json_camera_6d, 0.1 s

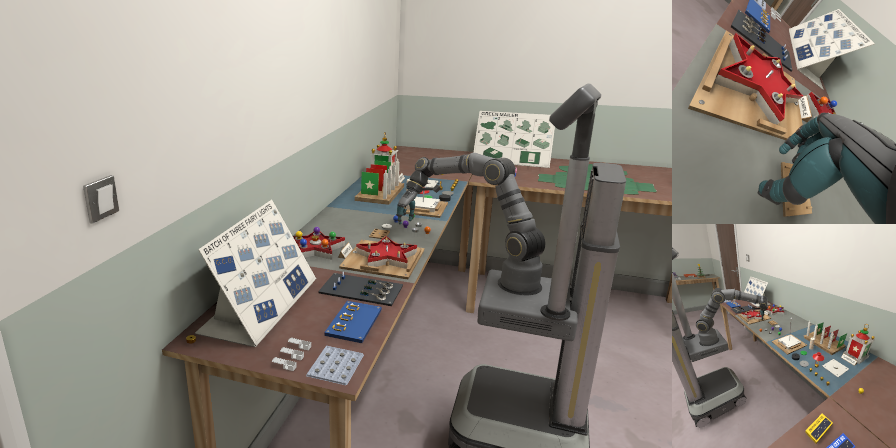R 266 -15 2161, 0 93 37, -80 22 -56, 25, tips 12 13 105, 12 65 105, 6 36 62. Base. Camera 1640, -1 -93 -37
{"arm": {"position": [0.266, -0.015, 2.161], "rotation": [0.602, 0.292, -0.743, -0.798, 0.220, -0.561], "gripper": 0.025, "thumb": [0.012, 0.013, 0.105], "index": [0.012, 0.065, 0.105], "middle": [0.006, 0.036, 0.062]}, "base": [0.000, 0.000, 0.000]}

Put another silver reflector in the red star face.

{"arm": {"position": [0.298, -0.024, 2.209], "rotation": [0.359, 0.339, -0.870, -0.933, 0.139, -0.331], "gripper": 0.025, "thumb": [0.012, 0.013, 0.105], "index": [0.013, 0.065, 0.105], "middle": [0.006, 0.036, 0.062]}, "base": [0.000, 0.000, 0.000]}
